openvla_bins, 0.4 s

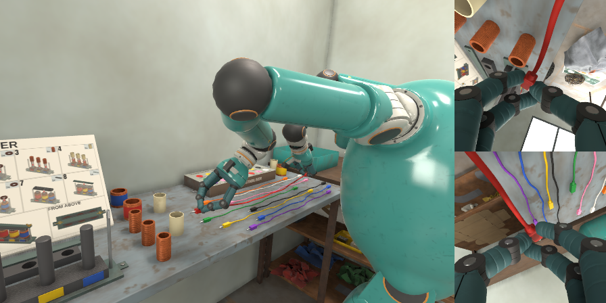R 309 81 993, 40 62 67, -45 -50 74, 0, tips 0 -7 144, 12 13 146, -12 -1 143. L -60 139 656, -66 74 -14, 66 48 -57, 0, tips 0 8 144, 12 -13 147, -12 1 143. Base. Camera 411, 5 -98 -21

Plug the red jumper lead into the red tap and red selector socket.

128 128 128 128 128 128 0 128 128 128 128 128 128 128 128 128 128 128 128 128 128 128 0 128 128 128 128 128 128 128 128 128 128 117 128
